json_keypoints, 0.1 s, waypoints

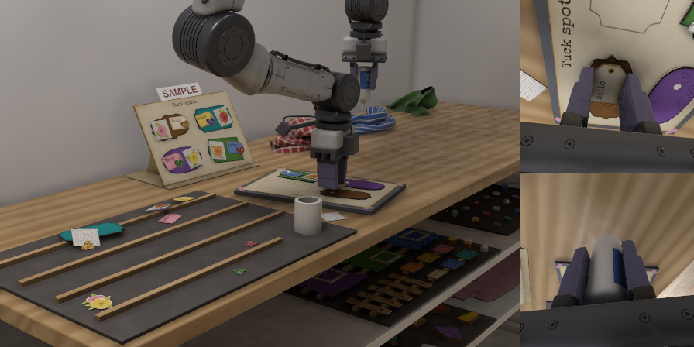R 163 -330 184, 0 0 -100, -92 -39 0, 31. L 68 -35 40, 1 1 -100, 12 -99 0, 29. Base. Camera -656 1204 441, 57 -78 -26, -81 -59 0
{"right": {"points": [162.8, -329.7, 304.2, 186.3, -319.5, 184.2, 139.3, -339.5, 184.2]}, "left": {"points": [67.4, -35.6, 160.5, 71.0, -59.4, 40.3, 65.1, -10.4, 40.6]}, "base": [0.0, 0.0, 0.000]}

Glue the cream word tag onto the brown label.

{"right": {"points": [162.7, -329.6, 304.0, 184.7, -320.0, 184.0, 140.5, -338.8, 184.0]}, "left": {"points": [68.0, -34.8, 148.5, 70.2, -58.2, 28.5, 65.9, -11.6, 28.4]}, "base": [0.1, -0.3, 0.001]}
